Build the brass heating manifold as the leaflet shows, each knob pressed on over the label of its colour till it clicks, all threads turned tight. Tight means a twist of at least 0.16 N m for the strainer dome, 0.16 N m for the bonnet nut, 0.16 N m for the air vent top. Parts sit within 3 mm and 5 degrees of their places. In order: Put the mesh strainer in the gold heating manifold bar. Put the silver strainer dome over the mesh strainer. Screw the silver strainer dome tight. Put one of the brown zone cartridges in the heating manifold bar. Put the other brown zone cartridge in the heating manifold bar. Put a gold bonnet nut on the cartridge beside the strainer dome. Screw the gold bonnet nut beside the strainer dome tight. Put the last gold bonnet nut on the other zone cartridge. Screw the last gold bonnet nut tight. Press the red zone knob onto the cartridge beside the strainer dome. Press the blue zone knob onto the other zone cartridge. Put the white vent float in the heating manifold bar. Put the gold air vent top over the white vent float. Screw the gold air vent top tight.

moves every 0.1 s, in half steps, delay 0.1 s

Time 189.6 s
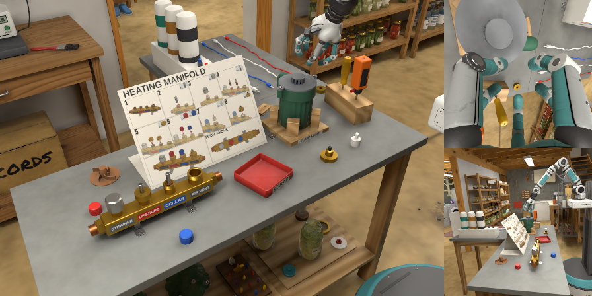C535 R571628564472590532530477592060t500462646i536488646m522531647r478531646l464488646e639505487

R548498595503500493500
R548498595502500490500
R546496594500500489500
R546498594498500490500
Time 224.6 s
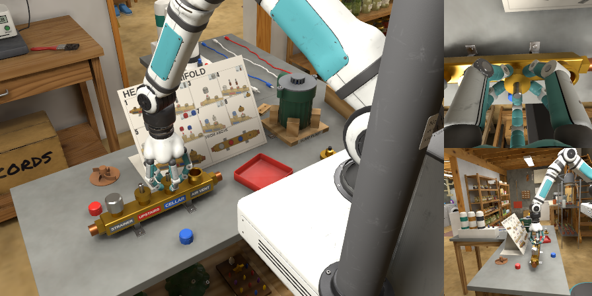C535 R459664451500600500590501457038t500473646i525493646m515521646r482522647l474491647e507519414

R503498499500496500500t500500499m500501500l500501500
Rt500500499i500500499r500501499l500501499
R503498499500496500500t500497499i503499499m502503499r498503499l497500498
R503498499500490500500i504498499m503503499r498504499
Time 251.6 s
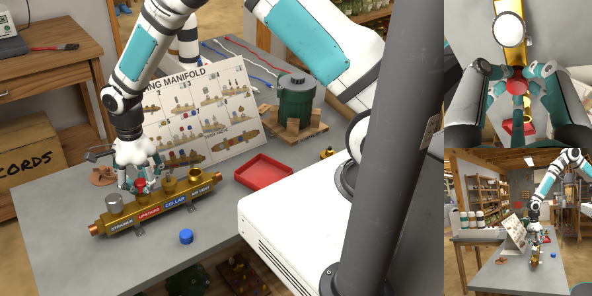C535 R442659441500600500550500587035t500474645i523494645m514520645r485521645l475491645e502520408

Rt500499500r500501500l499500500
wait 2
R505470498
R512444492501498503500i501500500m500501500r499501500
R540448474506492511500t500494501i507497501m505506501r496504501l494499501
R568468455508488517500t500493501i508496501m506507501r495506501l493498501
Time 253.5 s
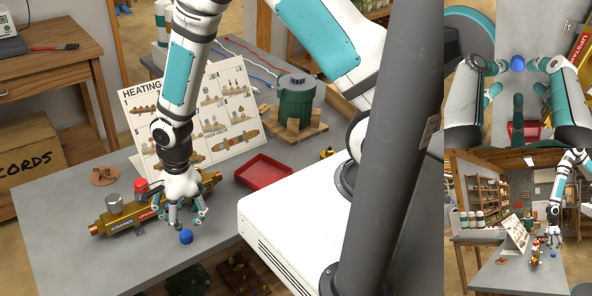C535 R470669423500600500521500598054t500465646i533490646m520528647r480528647l467489647e507513403

R502498501
R503502499
R503526499
R503552497
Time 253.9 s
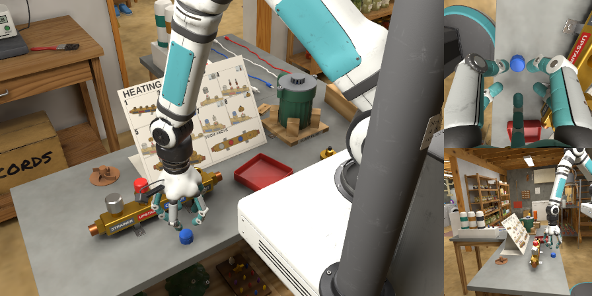C535 R470669423500600500521500598054t500465646i533490646m520528647r480528647l467489647e506515404

R505558498
R503552499500500500500
R503546499
R503538499
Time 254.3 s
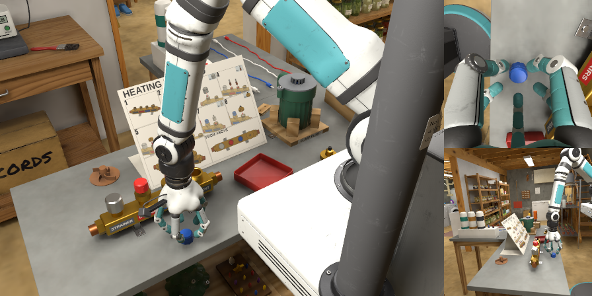C535 R470682423500600499522500598054t500465646i533490646m520528647r480528647l467489647e499524408

R503522499
hold
hold
Rt500501500i499500500m499498500r501498500l501501500
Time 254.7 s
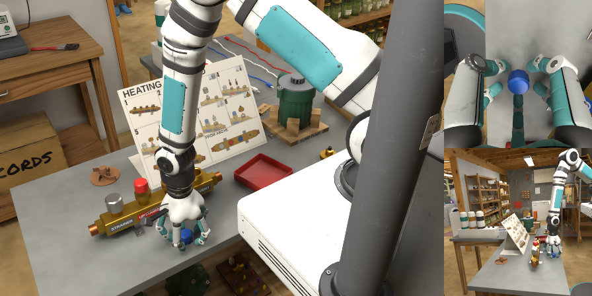C535 R470686423500600500521500598054t500465646i533490646m520528647r480528647l467489647e497526408

R502498501t500504500i496501500m497496500r503496500l504502500
hold
Rt500504500i496501500m497496500r503496500l505501500
Rt500504500i496501500m497496500r503496500l505501500
Rt500504500i496501500m497496500r503496500l505501500
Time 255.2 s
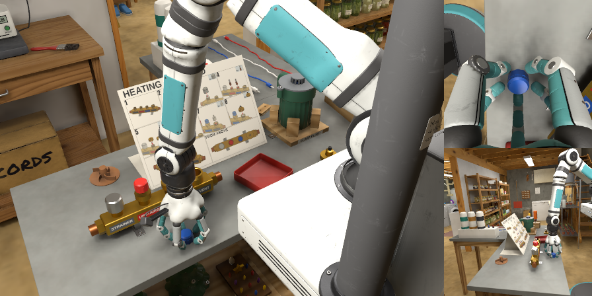C535 R470686423500600500521500598044t500470646i529491646m517524647r483524647l471491647e497526408

Rt500504500i496501500m497496500r503496500l505502500
Rt500504501i495502500m497496500r503496500l505502500
Rt500504501m497496500r503495500l505502500
Rt500504500i495502500m497495500r503495500l505502500
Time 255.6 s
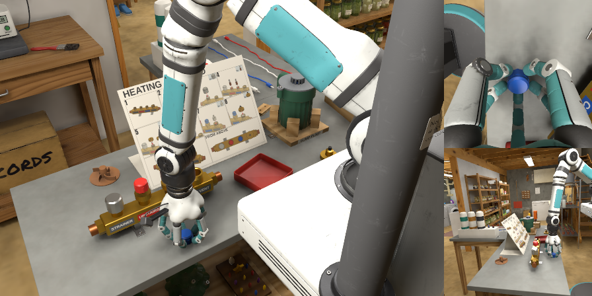C535 R470686423500600500521500598034t500474647i524492647m514520647r486520647l477492647e497526408

Rt500501499i499500499m499499499r501498499l502501499
Rt500509495i487504493m492489493r508489493l513504493
Rt500518490i476508485m485479484r515479484l524508484
Rt500523487i468511479m480473478r519473478l532511478
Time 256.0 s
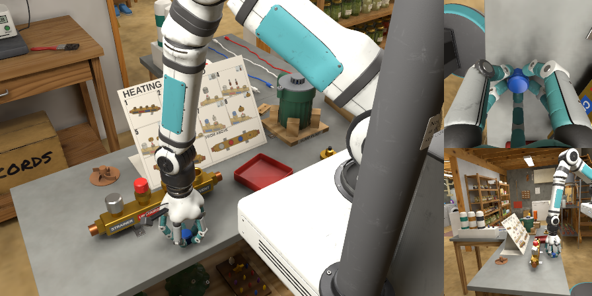C535 R470686423500600500521500598030t500476646i523492646m513519647r487518647l478493647e497526408

Ri469511480m481474479l530511479
Ri470511480
hold
hold
R505468504
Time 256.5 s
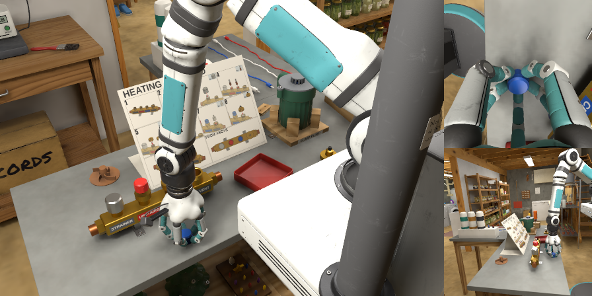C535 R470686423500600500521500598029t500478646i522492646m513518646r488518646l479493646e497526408

R510440513500498500500
R522430538500492500500
R534434563500488500500
R529434574500486500500
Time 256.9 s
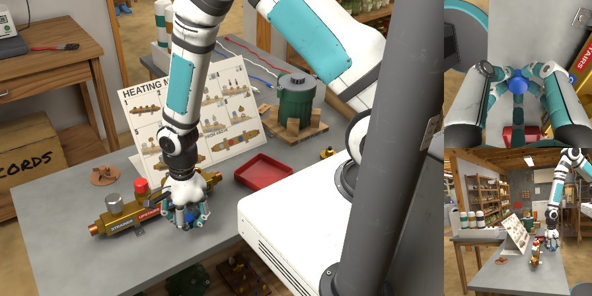C535 R474673430500600500517500599029t500478646i522492646m513518646r488518646l479493646e507516409

R515430574500486500500
R489428565501486498500
R465428555501484498500
R443432545500484500500
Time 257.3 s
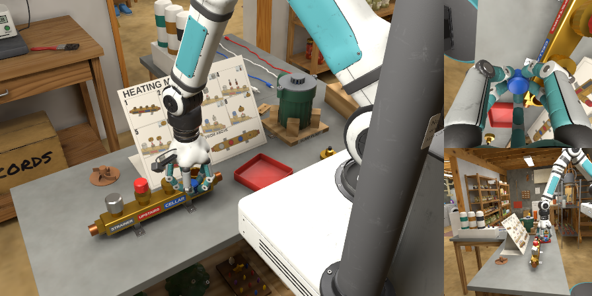C535 R472658445500600500505500600029t500478646i522492646m513518646r488518646l479493646e516510410

R435440535500486500500
R442464523500488500500
R459486513502490501500i471512481m483473479l529512480
R482498507
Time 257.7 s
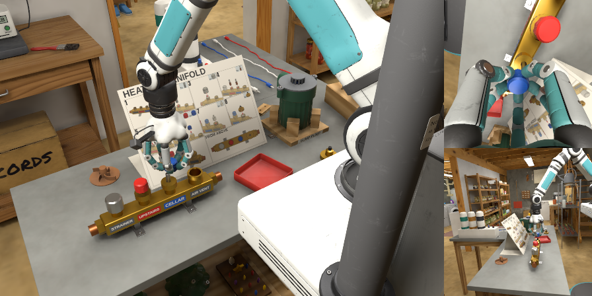C535 R460650451501600500496500600029t500478646i522492646m513518646r488518646l479493646e514511409

hold
hold
R503498499
R503500499
R501512498
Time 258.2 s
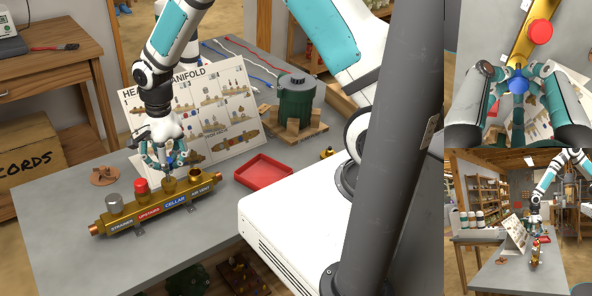C535 R459650451500600500496500600029t500478646i522492646m513518646r488518646l479493646e514512410

R502524496
R503526497
R503522499
R503524499
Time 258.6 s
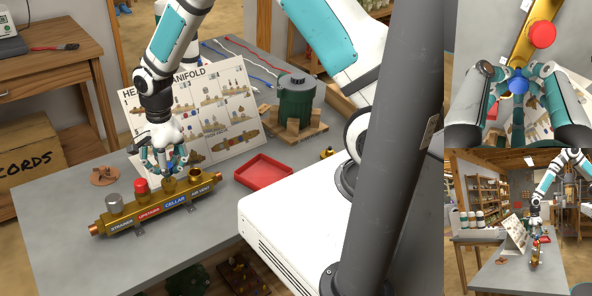C535 R459655451500600500496500600029t500478646i522492646m513518646r488518646l479493646e511514411

R503524499
R503516499
hold
hold
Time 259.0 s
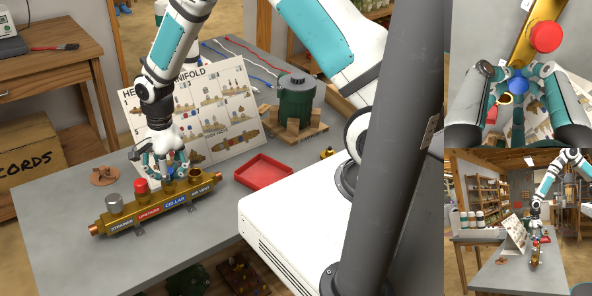C535 R459658451500600500496500600028t500478646i522492646m513518646r488518646l479493646e510516412

R503526499t500531478i459516464m475464463r524463462l540516464
R503542499t500538469i452518449m471458447r529458446l547518448
R504542500t500539467i452516448m470458447l548516447
R504540500498500499500l548516448
